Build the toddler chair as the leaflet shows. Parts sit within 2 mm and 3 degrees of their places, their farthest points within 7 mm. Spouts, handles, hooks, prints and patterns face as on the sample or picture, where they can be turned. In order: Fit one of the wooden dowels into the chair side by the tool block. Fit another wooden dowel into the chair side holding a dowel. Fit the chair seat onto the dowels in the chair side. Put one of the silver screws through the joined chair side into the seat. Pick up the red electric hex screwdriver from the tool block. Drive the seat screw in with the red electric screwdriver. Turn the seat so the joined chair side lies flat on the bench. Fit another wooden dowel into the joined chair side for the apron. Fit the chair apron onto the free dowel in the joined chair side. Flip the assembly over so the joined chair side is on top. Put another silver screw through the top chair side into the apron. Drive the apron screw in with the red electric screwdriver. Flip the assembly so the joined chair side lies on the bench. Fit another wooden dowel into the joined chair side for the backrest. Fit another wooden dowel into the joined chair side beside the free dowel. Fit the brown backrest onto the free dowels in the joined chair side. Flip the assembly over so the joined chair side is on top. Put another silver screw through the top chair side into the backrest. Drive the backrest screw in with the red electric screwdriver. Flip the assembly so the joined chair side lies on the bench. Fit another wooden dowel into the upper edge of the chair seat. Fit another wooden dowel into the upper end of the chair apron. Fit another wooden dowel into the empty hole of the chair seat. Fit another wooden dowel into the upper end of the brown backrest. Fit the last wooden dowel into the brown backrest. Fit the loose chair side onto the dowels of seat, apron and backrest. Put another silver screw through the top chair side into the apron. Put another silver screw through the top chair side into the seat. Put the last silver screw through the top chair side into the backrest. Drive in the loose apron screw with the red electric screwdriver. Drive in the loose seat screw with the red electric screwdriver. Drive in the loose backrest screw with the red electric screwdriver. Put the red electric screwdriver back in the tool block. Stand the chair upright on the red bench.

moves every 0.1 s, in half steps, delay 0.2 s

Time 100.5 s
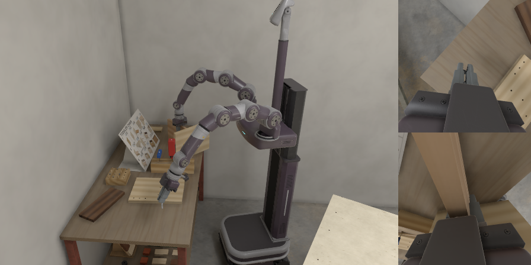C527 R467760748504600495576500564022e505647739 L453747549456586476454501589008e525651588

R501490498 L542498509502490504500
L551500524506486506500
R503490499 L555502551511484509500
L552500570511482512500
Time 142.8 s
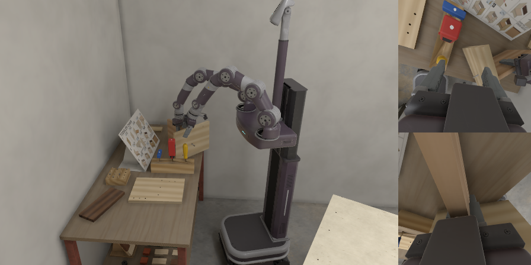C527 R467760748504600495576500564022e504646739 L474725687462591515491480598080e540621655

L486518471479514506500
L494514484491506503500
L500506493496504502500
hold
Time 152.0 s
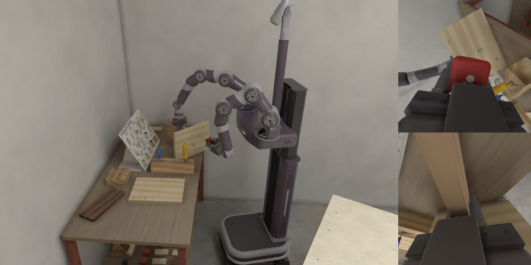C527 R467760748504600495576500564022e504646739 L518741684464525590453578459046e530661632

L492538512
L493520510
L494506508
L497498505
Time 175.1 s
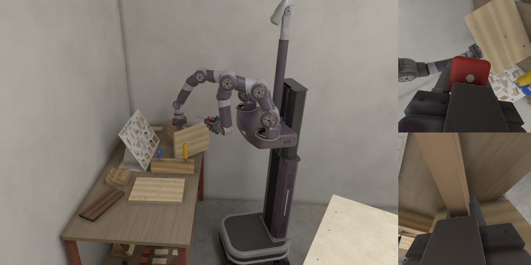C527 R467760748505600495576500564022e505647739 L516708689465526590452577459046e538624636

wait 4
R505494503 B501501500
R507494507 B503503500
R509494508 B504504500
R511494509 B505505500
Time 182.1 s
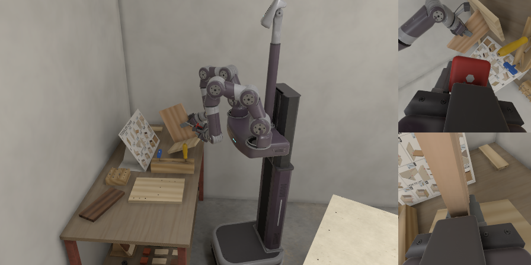C527 R469740746417548527531501595022e514643734 L499708664464526590452577458046e521624611

R507512500507486526500
R508514498507486526500
R508516498507486526500
R507516497504490522500
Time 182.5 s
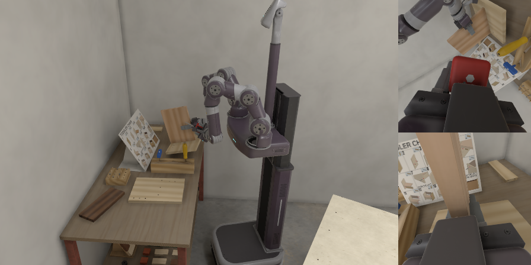C527 R469744746406528518519501598022e519660743 L499708664464526590452577458046e521624611

R506514499503492517500e557554447 Le498500503
R504508498502494511500e551536445 Le497500505
R508498496504498508500
hold
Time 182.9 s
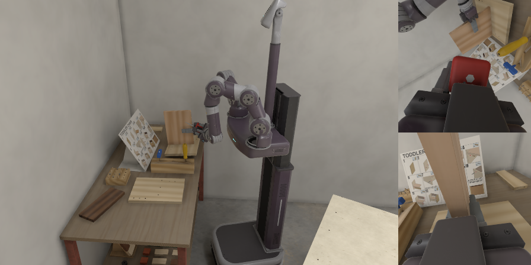C527 R469749746401511509509501600022e526675743 L499708665464526590452577458046e521624611

hold
hold
R501492498
hold
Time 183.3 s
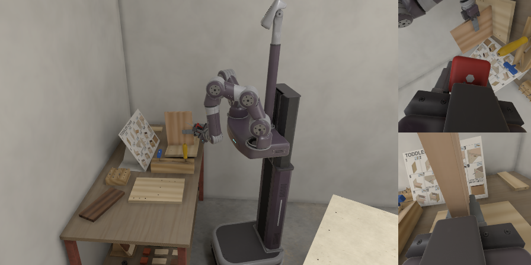C527 R470750746401509508508500600022e529677740 L499708664464526590452577458046e521624611

R504494498
R504496498501500506500
R504500498500500507500
R502506497499500509500
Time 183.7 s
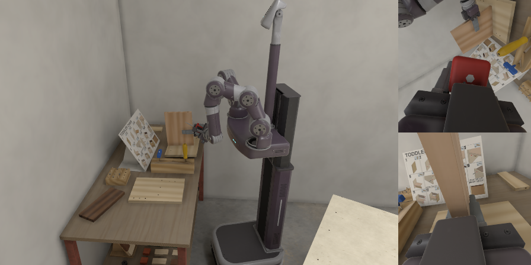C527 R470751746401509508508500600022e529677740 L499708664464526590452577458046e521624611

R502508497501500510500
R504508498
R506506499501500506500
R503502499
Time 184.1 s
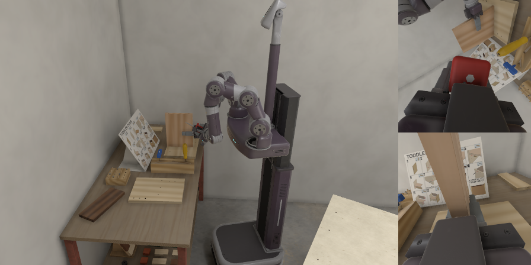C527 R470754746400504508508501600022e529683740 L499708664464526590452577458046e521624611

R503498499
R503500499
hold
hold
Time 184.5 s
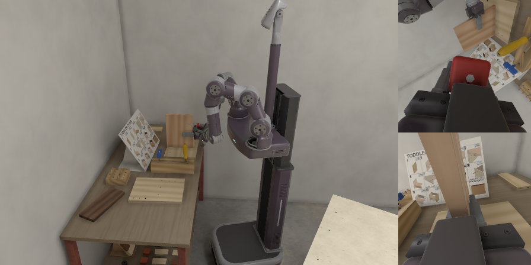C527 R470755746400503508508501600022e529685740 L499708664464526590452577459046e521624611

R504498498
hold
R502496497
R502494497500500500500
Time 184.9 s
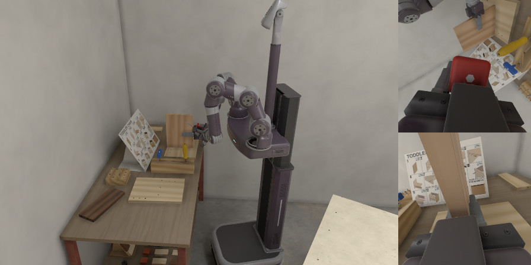C527 R470755746400502508508501600022e530686740 L499708664464526590452577458046e521624612

hold
R504492498
hold
hold
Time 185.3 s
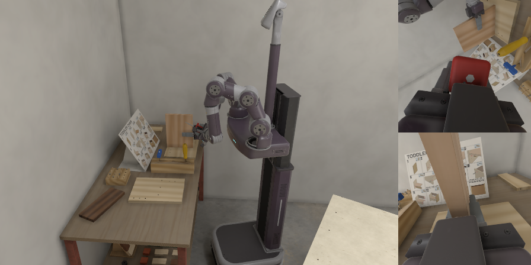C527 R470755746400502508508501600022e529686740 L499708665464526590452577458046e521624611

hold
R503498499500500500524
hold
R501498498
hold
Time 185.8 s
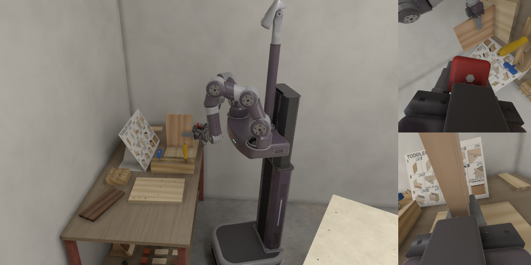C527 R470755746400502508508501600024e530686740 L499708664464526590452577458046e521624611

hold
hold
hold
hold
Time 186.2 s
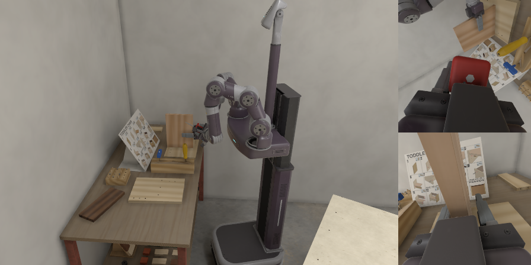C527 R470755746400502508508501600046e529685740 L499708664464526590452577458046e521624611

hold
hold
R502496497
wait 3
R511498498 L495500489501494496500
R524498497 L485504476501486488500
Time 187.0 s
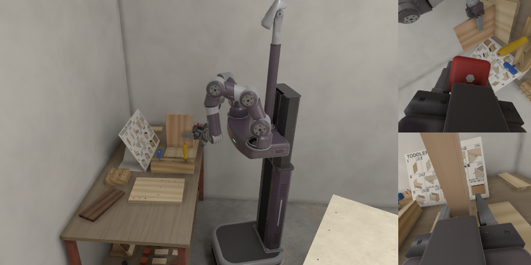C527 R470755745400503508508501600046e529685740 L499708664464526590452577458046e521624611

R544496495 L469510456502476479500
R561494495 L456516440503466473500
R575496492 L447520421503456466500
R582496492 L440522405504448462500
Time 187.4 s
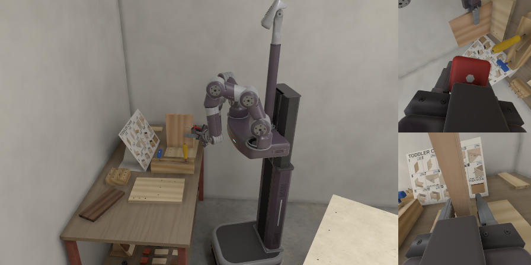C527 R475755745400503508508501600046e533685741 L495710659458529586463581454046e520624609

R579496493 L444522396508444462500
R568496492 L452522391510442463500
R548498493500498500500 L458522386510442466500
R529498496 L465520383512442467500
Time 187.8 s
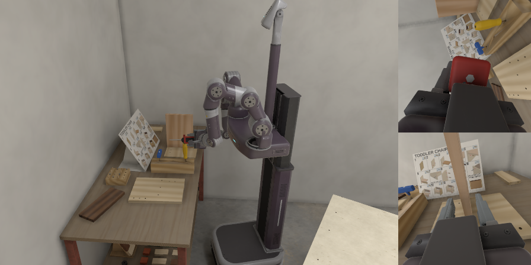C527 R489754744400502508509501600046e549685745 L484714643441539571499587451046e520623600

R514498497 L473518381514440471500
L484518379513440473500
L494518379515440474500
L501516379515438477500
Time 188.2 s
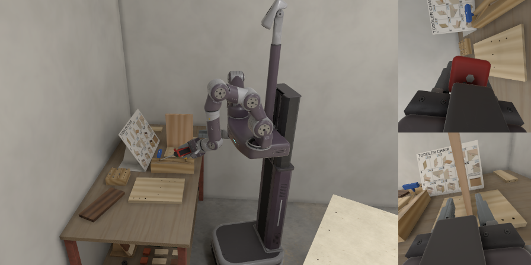C527 R498754743400502508508501600046e557685746 L475720615426552542544585471046e522621591

L511514378516438479500
L522514380518438481500
L531514381517438482500
L539514384518438483500
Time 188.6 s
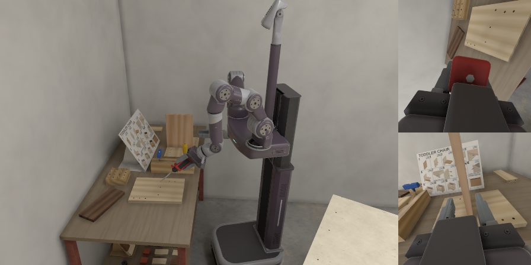C527 R498754743400502508508501600046e557685746 L475724588423563514564577506046e525619582

L548512388519436486500
L558512392519436486500
L566510397518436488500e522490464
L571510403518434488500
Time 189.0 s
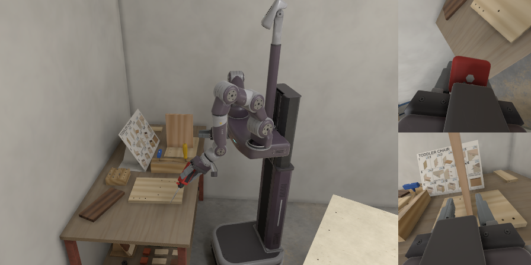C527 R498754743400502508508501600046e557685746 L483728563431572489560565547046e530617573

R502500501 L580510412519434489500
L586508418518434491500
L590506426519434493500
L594506435519434493500
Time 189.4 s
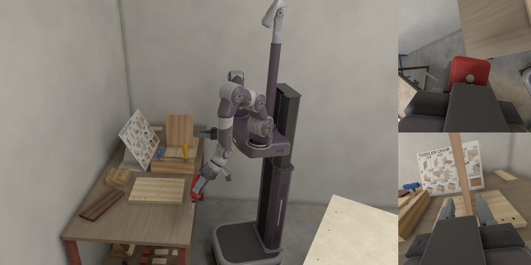C527 R498754743400502508508501600046e557685746 L499731542448580471534550579046e536615565

L599506445519438493500
L602506455519444493500
L608506464520448492500
L611504473521454490500
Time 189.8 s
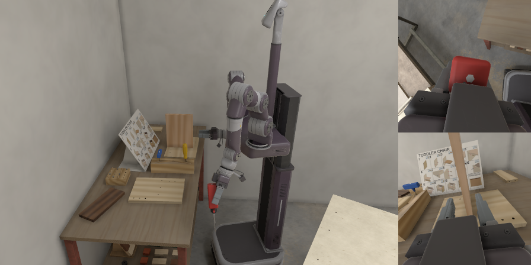C527 R498754743400502508508501600046e557685746 L519733528469588464494536593046e545614559

L615502483522458488500
L617500494522462488500
L618498504523460491500
L615494511524458492500
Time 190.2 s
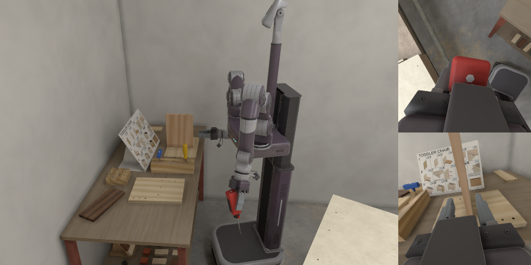C527 R499754743400502508508501600046e557685746 L540734522485594469466524591046e557612554

L609492520525454495500e564494502
L602492524523450498500e562498505
L586492526519450501500e554498505
L565490524516454501500e541498503
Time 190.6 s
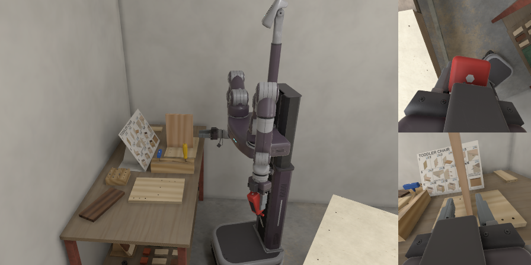C527 R499754743400502508508501600046e557685746 L568734524499599487437509577046e570610552

L541492518512464501500e527498503
L522494510507478500500e513500502
L509496504503490499500e506502502
Le500502500
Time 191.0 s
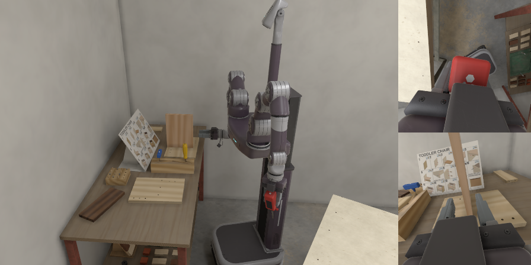C527 R499754743400502508508501600046e557685746 L582733529500600499415500552046e580609553

hold
hold
hold
hold
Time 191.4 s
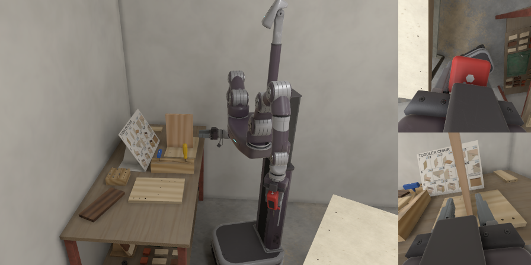C527 R499754743400502508508501600046e557685746 L584733529500600500413500549046e581609553

R497500501 L499496502
R496502502 L496498502
L496498502
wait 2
R504490501
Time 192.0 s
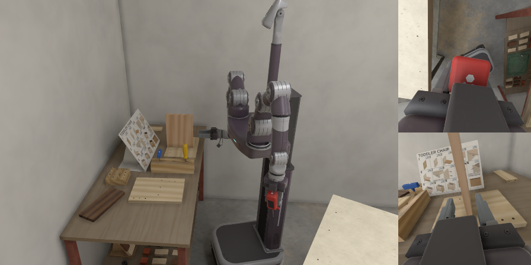C527 R498754743400502508508501600046e556685746 L583733530500600500413500549046e581609553

R511480502
R521466504
R529452507e534452513 Le499496502
R538436508e543436512 Le499498502
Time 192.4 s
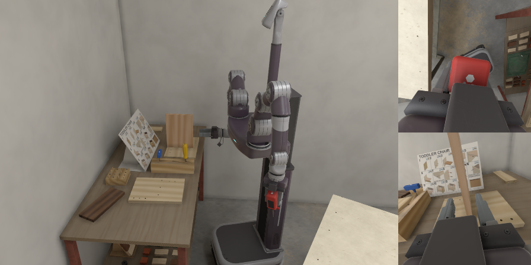C527 R500751743400502508508501600046e558683746 L583733530500600500413500549046e581609553

R542426509
R541430508
R532442507
R521460504
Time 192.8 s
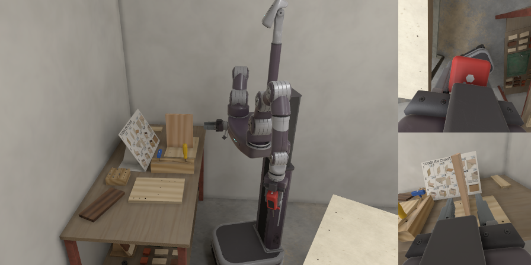C527 R509737745400503508508501600046e567670747 L584733530500600500413500549046e581609553

R514474504
R505486503
R501496503500500500500
hold
